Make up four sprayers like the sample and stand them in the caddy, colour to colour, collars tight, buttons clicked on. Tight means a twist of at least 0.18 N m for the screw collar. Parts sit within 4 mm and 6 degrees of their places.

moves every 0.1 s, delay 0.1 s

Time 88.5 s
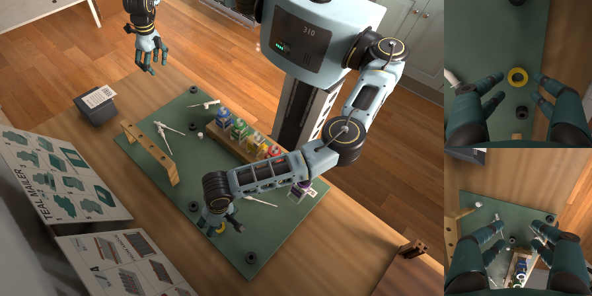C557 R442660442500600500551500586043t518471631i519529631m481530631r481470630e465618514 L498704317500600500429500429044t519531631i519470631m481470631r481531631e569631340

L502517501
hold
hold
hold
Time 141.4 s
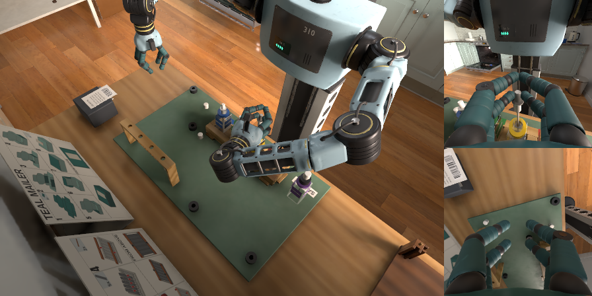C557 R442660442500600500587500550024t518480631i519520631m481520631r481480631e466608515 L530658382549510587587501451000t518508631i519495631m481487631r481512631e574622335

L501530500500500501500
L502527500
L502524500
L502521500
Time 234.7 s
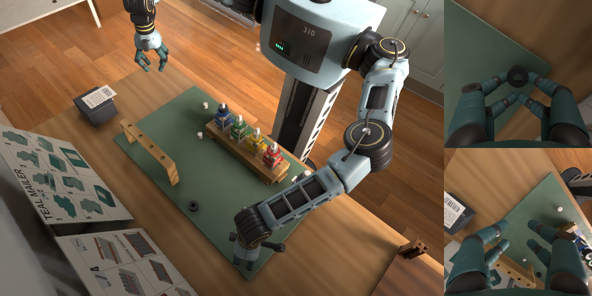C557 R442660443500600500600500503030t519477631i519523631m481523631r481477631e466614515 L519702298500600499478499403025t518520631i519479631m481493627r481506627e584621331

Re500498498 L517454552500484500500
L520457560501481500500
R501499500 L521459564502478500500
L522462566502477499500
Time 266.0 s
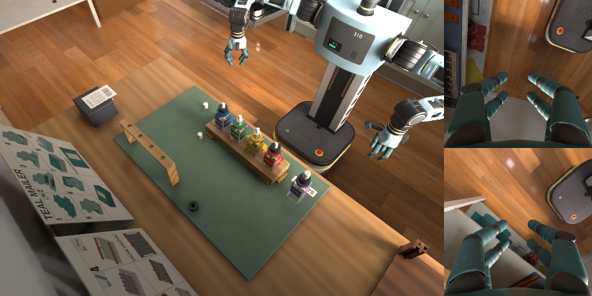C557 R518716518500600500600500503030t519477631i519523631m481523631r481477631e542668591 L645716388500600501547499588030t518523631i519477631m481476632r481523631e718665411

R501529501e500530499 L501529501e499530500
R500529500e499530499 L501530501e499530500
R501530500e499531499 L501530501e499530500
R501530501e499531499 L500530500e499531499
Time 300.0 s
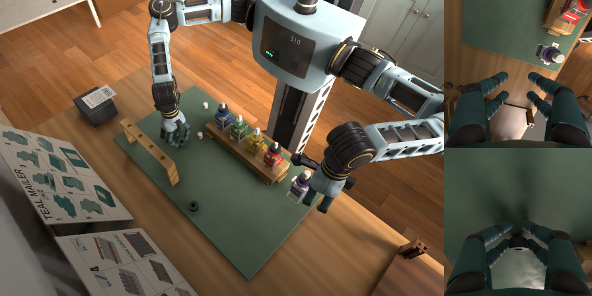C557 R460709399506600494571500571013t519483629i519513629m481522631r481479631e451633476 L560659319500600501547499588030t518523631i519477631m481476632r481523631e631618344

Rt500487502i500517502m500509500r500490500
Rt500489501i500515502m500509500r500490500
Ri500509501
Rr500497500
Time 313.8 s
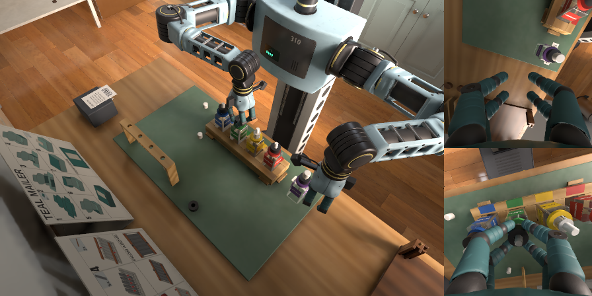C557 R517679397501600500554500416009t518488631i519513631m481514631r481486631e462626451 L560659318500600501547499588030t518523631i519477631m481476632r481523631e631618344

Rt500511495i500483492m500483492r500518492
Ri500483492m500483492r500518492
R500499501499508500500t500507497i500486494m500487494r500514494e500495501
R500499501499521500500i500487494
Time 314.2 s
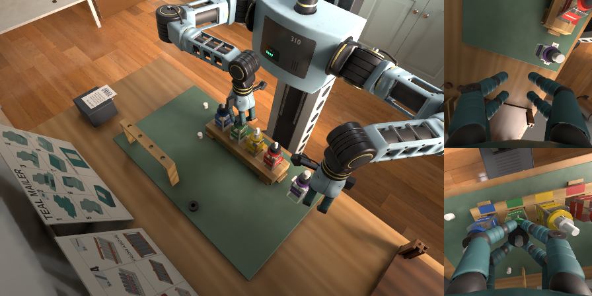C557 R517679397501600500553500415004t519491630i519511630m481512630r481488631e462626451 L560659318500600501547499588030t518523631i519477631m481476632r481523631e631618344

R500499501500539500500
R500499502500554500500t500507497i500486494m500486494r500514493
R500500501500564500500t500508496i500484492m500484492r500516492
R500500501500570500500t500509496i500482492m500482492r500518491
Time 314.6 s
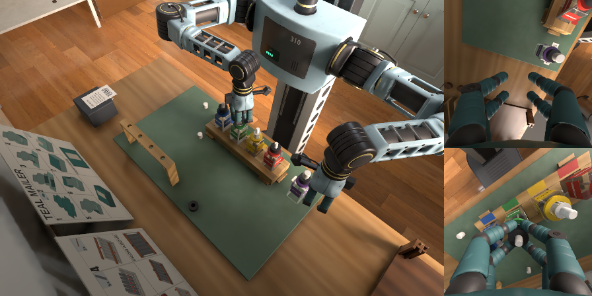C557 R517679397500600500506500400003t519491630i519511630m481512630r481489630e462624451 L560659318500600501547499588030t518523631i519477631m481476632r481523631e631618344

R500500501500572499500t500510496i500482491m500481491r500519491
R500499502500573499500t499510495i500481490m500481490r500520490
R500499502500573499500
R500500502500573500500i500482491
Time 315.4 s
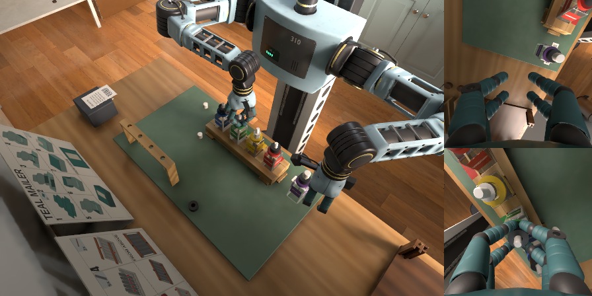C557 R517679397500600500400500495002t519492629i519510630m481511630r481489630e462621451 L560659318500600501547499588030t518523631i519477631m481476632r481523631e631618344

R500500502500573500500
R501500502500573499500
R501500502500573499500
R500499501500573500500e501492501
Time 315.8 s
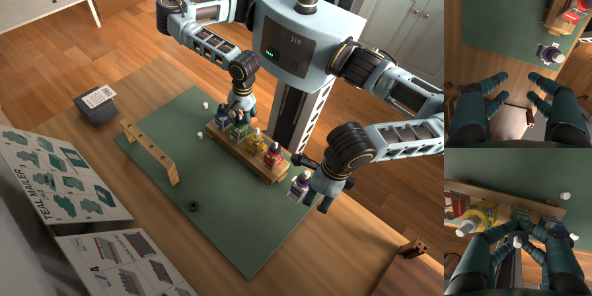C557 R517679397501600500427501568001t519492629i519509630m481511630r481489630e462619452 L560659318500600501547499588030t518523631i519477631m481476632r481523631e631618344

R500500501500573500500
R500500501500573500500
R500499501500573499500
R500499501500572499500t499508497i501484492m501481490r501521489e502490501
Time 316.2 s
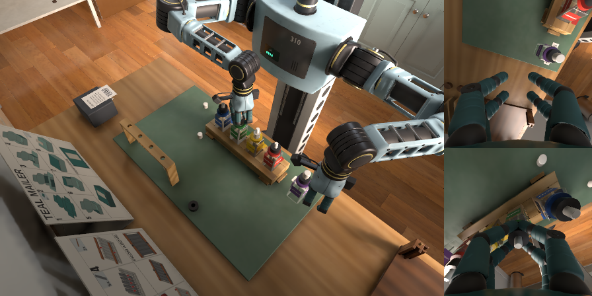C557 R517679397500600499498501600000t519493629i519507629m481512630r481489630e463617452 L560659318500600501547499588030t518523631i519477631m481476632r481523631e631618344

R500500502500572499500
R500500502501573500500i501487493m501481490r501521489
R501500502501573500500i501487493m501481490r501520489
R500500501501573500500t499507497i501488494m501481491r501519490
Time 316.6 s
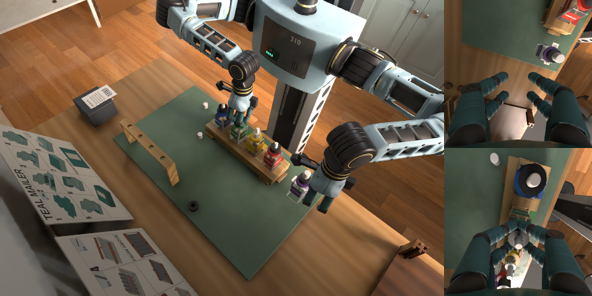C557 R517680397500600499570500572000t519493629i519507629m481512630r481489630e463613452 L560659318500600501547499588030t518523631i519477631m481476632r481523631e631618344

R500499501500573499500
R500499501500573499500i501489494m501482491r501518491
R500499502500569499500
R500500502500561500500e505487500
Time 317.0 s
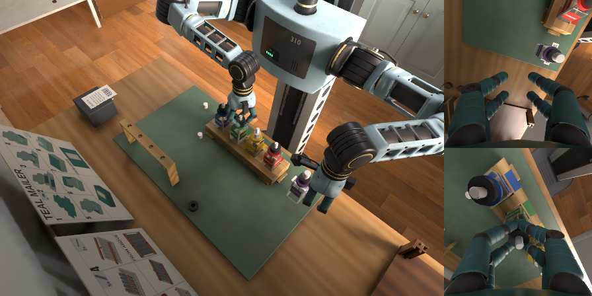C557 R516680397500600499600500501000t519493629i519507629m481512630r481489630e464610452 L560659318500600501547499588030t518523631i519477631m481476632r481523631e631618344

R501500502500546500500
R500500502500528500500
R500499501t499506498i501489495m501482491r501518491
Rt499502500i501495498m501488495r501512495
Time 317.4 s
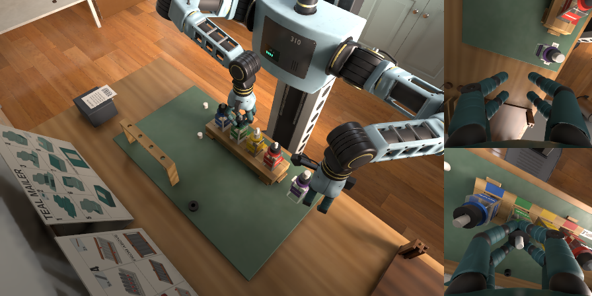C557 R517680397500600499592500462000t519493629i519507629m481512630r481489630e465607452 L560659318500600501547499588030t518523631i519477631m481476632r481523631e631618344

Ri501495498m501488495r501512495
Ri501495497m501488494r501512494
Rt500502499i501497498m501491496r501509496
Rt500501500i500499500m500497499r500503499
Rt500499500i500501500m500501500r500499500
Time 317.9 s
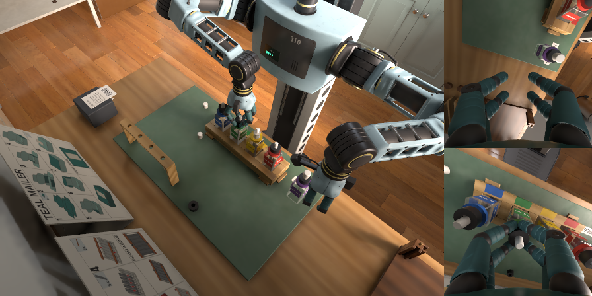C557 R516680397500600499592500461000t519492630i519508630m481513630r481488630e465608452 L560659318500600501547499588030t518523631i519477631m481476632r481523631e631618344

Rt500496500i500503500m500503500r500497500
Rt500494500i500505500m500505500r500495500
Rt500487501i500513501m500510500r500489500
Ri500515501m500511500r500491500
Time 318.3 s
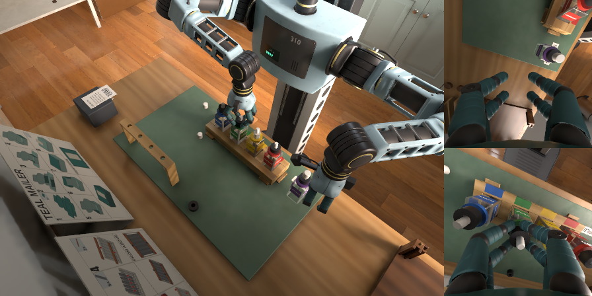C557 R517680397500600499592500461011t519486630i519513630m481519631r481483631e465608452 L560659318500600501547499588030t518523631i519477631m481476632r481523631e631618344

Ri500515501m500509500r500495500
Ri500512501m500506500
Ri500502500m500498500
R500500502500498500500i500497500m500495500
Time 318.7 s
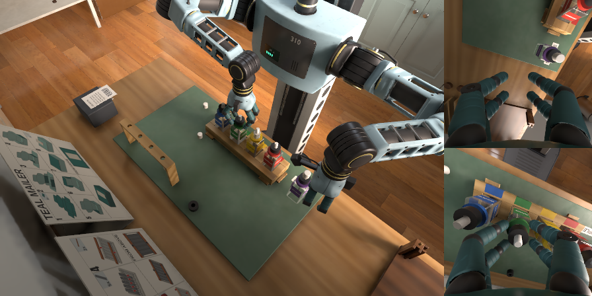C557 R517680397500600499592500461033t519478631i519527631m481527631r481478631e465608452 L560659318500600501547499588030t518523631i519477631m481476632r481523631e631618344

R500500502500486500500
R500500502500471500500
R500499501500453500500
R500499501500440500500
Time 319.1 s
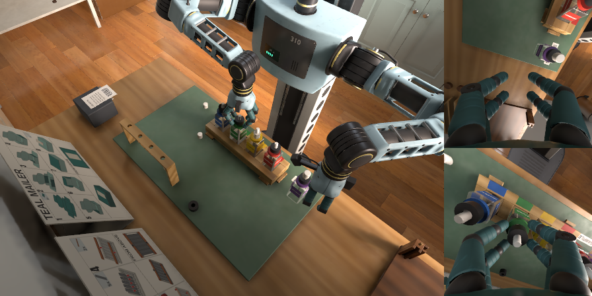C557 R516680397500600500599500485029t519478631i519523631m481522631r481478631e465609452 L560659318500600501547499588030t518523631i519477631m481476632r481523631e631618344

R501499501499432500500
R500500501499429501500
R501500501499428501500
R500500501499427501500
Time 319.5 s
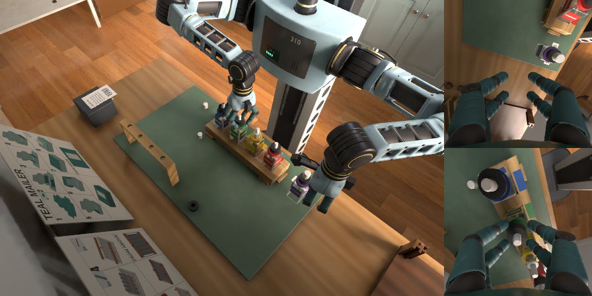C557 R517680397500600499583500556029t519478631i519523631m481522631r481478631e464613452 L560659318500600501547499588030t518523631i519477631m481476632r481523631e631618344

R500500502500427500500
R500500502500427500500
R500500502500428501500
R500499501499428501500
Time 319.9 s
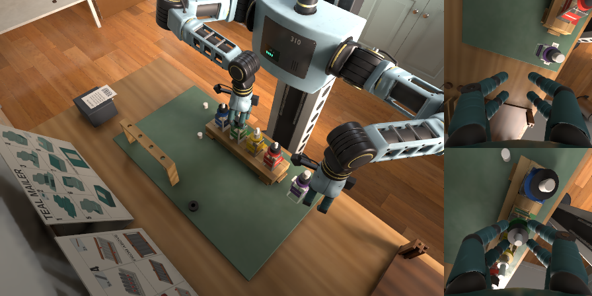C557 R517680397501600500517500599029t519478631i519523631m481522631r481478631e463616452 L560659318500600501547499588030t518523631i519477631m481476632r481523631e631618344

R500499501499427501500
R500500501499427500500e499505500
R500500502500427500500
R500500502500428500500
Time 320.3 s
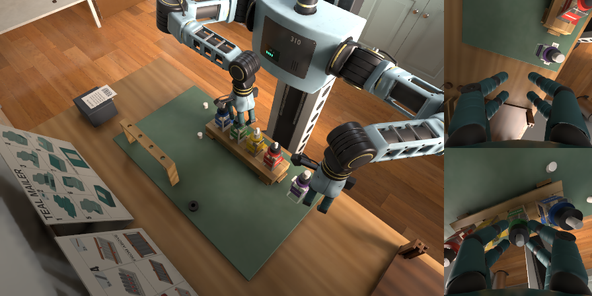C557 R517680397500600500442501581029t519478631i519523631m481522631r481478631e462618452 L560659318500600501547499588030t518523631i519477631m481476632r481523631e631618344

R500499502500428500500
R500499501499427500500
R500500501499427500500
R500500501499427500500
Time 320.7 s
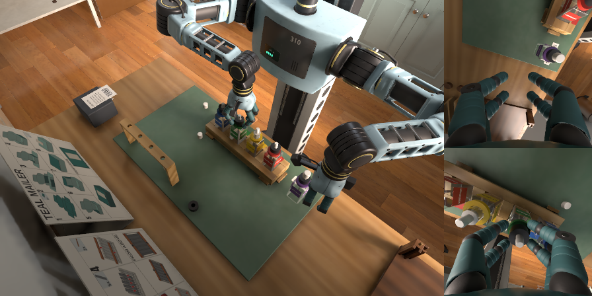C557 R517680397501600500401501515029t519478631i519523631m481522631r481478631e462621451 L560659318500600501547499588030t518523631i519477631m481476632r481523631e631618344

R500500502499428501500
R500500502499428501500
R500499502500427501500
R500499501500427500500e500504499
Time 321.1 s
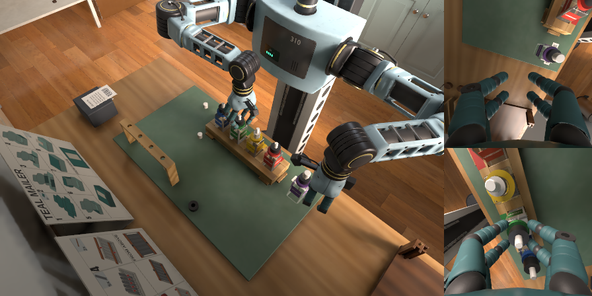C557 R517680397500600499420500440029t519478631i519523631m481522631r481478631e462623451 L560659318500600501547499588030t518523631i519477631m481476632r481523631e631618344

R500499501500427500500
R500500501500427500500
R500500501500427500500
R500500501500429501500
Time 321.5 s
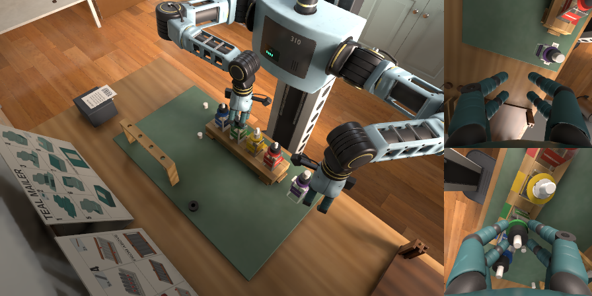C557 R517680397500600500487500401029t519478631i519523631m481522631r481478631e462624451 L560659318500600501547499588030t518523631i519477631m481476632r481523631e631618344

R500500501499435500500
R500500502499445500500
R500499502500463500500
Rt500505500i500495500m500495500r500505500
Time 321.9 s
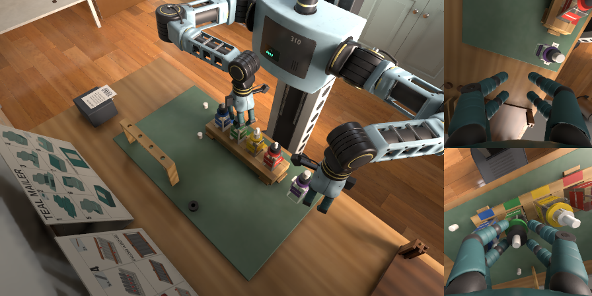C557 R517680397501600499549499413029t519478631i519523631m481522631r481478631e461626451 L560659318500600501547499588030t518523631i519477631m481476632r481523631e631618344

Rt500511500i500489500m500488500r500511500
R500500501i500489500m500489500
Rt500502499i500496499m500496499r500504499
Rt500506497i500490496m500490496r500510496
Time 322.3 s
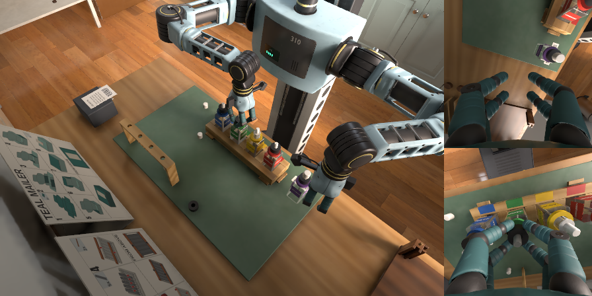C557 R517680397500600500554500416011t519487631i519514631m481513631r481486631e462626451 L560659318500600501547499588030t518523631i519477631m481476632r481523631e631618344

Rt500511495i500483492m500483492r500518492
R500500501499502500500t500513494i500480490m500480490r500521490
R500499501499515500500t500510496i500481491
R500499502500531500500t499508497i500486494m500487494r500515493
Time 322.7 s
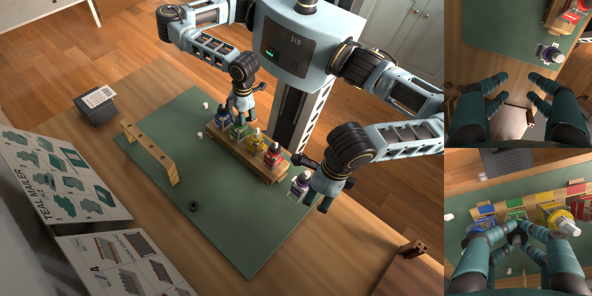C557 R517680397500600499551499414001t520492628i519509629m481507628r481491629e462626451 L560659318500600501547499588030t518523631i519477631m481476632r481523631e631618344

R500499502500549500500t499505499i500489496m500491496r500511496e501493500
R500500502500563500500t499506498i500488495m500489495r500512495
R500500501500571500500t499508497i500485494m500487494r500515494
R500500501500575499500t499510496i500483492m500484492r500517492
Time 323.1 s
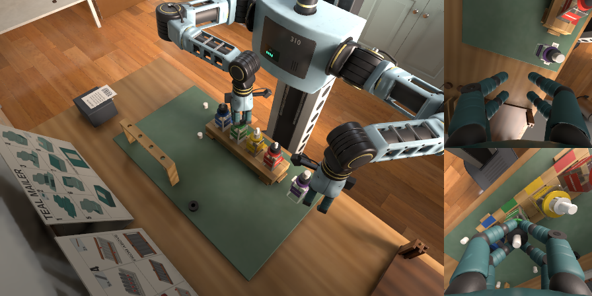C557 R517680397500600500494500400002t520491629i519509629m481508629r481491629e462624451 L560659318500600501547499588030t518523631i519477631m481476632r481523631e631618344

R500500501500576499500t499511495i500482491m500483491r500518491
R500499501500576499500
R500499502500576500500
R500499502500576500500
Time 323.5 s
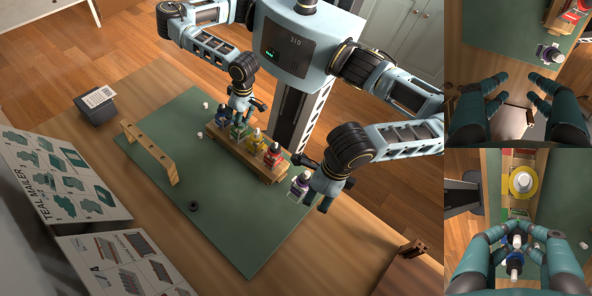C557 R517680397501600500422500437000t520492629i519509629m481507629r481491629e462623451 L560659318500600501547499588030t518523631i519477631m481476632r481523631e631618344

R500500502500577500500t499509496i500483492m500484493r500517492
R501500502500577500500e501492500
R500500501500577500500
R500500501500576499500i500484492m500485492r500516492
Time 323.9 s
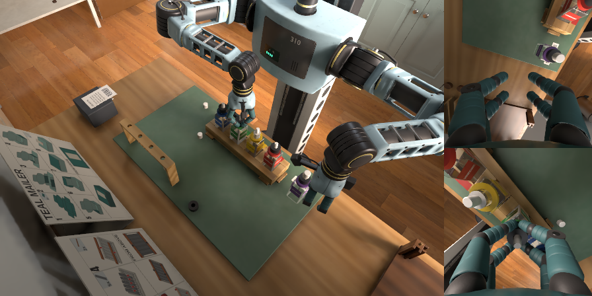C557 R517680397500600500401500516000t520492629i519509629m481507629r481491630e462621451 L560659318500600501547499588030t518523631i519477631m481476632r481523631e631618344

R500500501500576499500t499509497i500486493m500486493r500515493
R500499501500576499500t499508497i500487494m500488494r500514493
R500499502500576500500t499507497r500513494
R500499502500577500500t499507497i500489495m500489495r500512494e502491500
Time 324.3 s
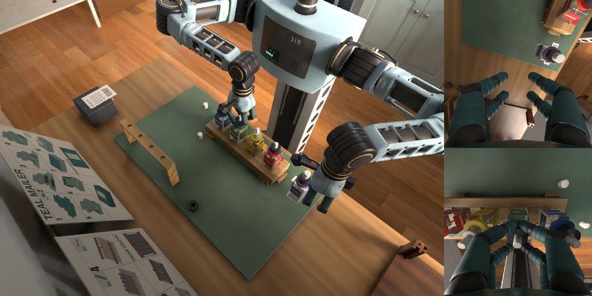C557 R516680397501600499445501584001t520492630i519509630m481507630r481491630e462619452 L560659318500600501547499588030t518523631i519477631m481476632r481523631e631618344

R501500502500577500500t499506498i500490496m500491496r500511496
R501500501500577499500t499505498i500491496m500492496r500510496
R501500501500576499500r500509496
R500500501501575499500t499504498i500492497m500493497r500508496e503490500
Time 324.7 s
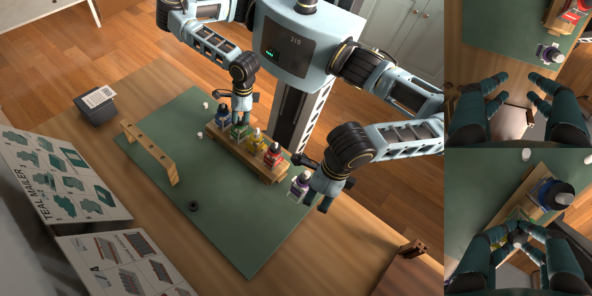C557 R517680397500600499526501597002t520492630i519509630m481508630r481491630e463616452 L560659318500600501547499588030t518523631i519477631m481476632r481523631e631618344

R500499501500568499500t499504499i500493498m500494498r500508497
R500499501500558499500t499504499r500507497
R500499501500539500500t499504499i500494498m500494497
R500500501500522500500r500505498
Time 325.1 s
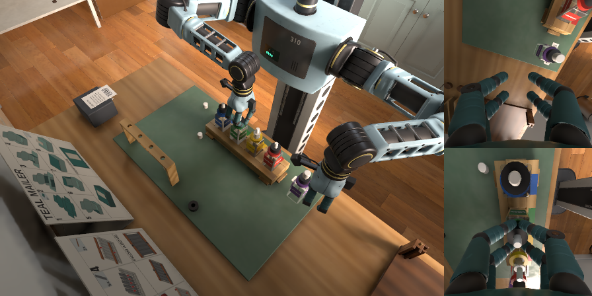C557 R517680397500600499579500561002t519490631i519508630m481509631r481492630e464613452 L560659319500600501547499588030t518523631i519477631m481476632r481523631e631618344

Rt499504499i500497499m500495498r500503499
Rt499503499i500499499m500496498r500501499
Rm500496499r500500499
Rt499502499i500501500m500497499r500499500
Rt500501499m500498499
Rt500501500i500499500m500499500r500501500
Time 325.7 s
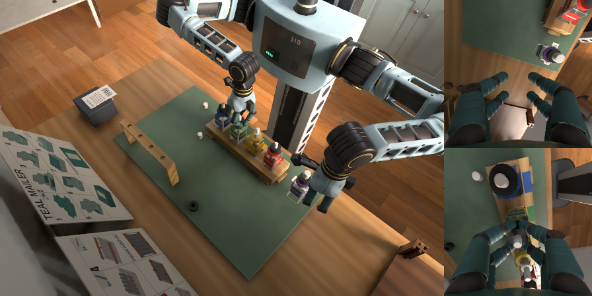C557 R517680397500600500583500555004t519489631i519509630m481511631r481491630e464613452 L560659319500600501547499588030t518523631i519477631m481476632r481523631e631618344

Rt500498500i500502500m500502500r500498500
Rt500496500i500504500m500504500r500496500
Rt500489500i500512500m500511500r500488500
Rt499487500i500516501m500514500r500483501
Rt499488500i500514501m500510500r500482501
Rt499492500i500506501m500504500r500485501
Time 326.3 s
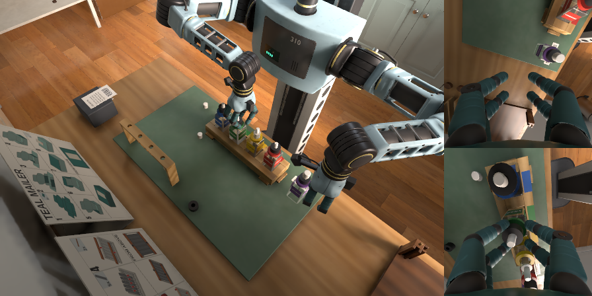C557 R517680397500600499584500554031t519475631i519522631m481523631r481479630e464613452 L560659318500600501547499588030t518523631i519477631m481476632r481523631e631618344

Rt499498500i500501500r500493500
Rt500503500r500501500
Rt500504500i500499500r500505500
hold
